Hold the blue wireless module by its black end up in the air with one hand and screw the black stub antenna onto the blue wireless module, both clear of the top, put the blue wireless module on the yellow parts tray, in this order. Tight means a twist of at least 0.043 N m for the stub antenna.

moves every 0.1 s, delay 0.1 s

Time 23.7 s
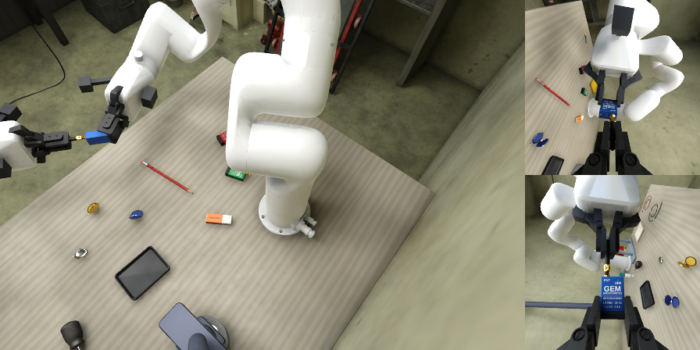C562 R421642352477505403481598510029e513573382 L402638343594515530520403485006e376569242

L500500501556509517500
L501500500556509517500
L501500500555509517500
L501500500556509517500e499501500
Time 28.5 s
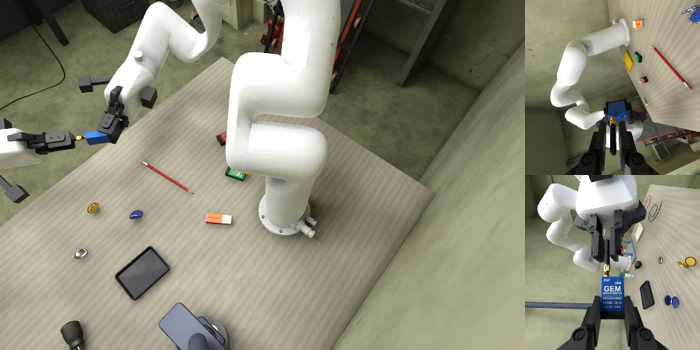C562 R421642352477505403481598510029e513573382 L403638343595515529479596520016e380569245

L500500500442491482500
L501500500446492483500
L502500500464495489500
L500500501484498495500
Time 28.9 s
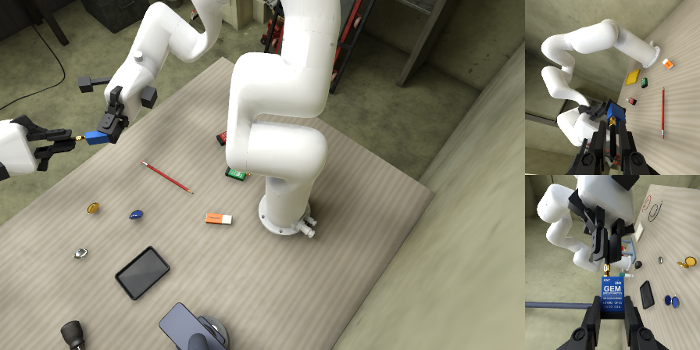C562 R421642352477505403481598510029e513573382 L404638343595515528504582443016e381569246

hold
hold
hold
L500500500500500500484
hold
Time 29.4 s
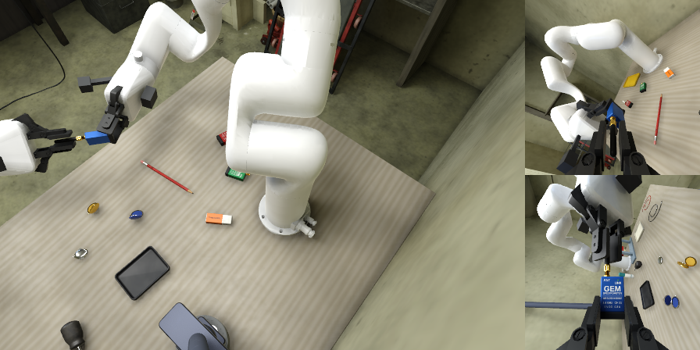C562 R421642352477505403481598510029e513573382 L403638344595515528505581441016e381569246

hold
hold
hold
hold
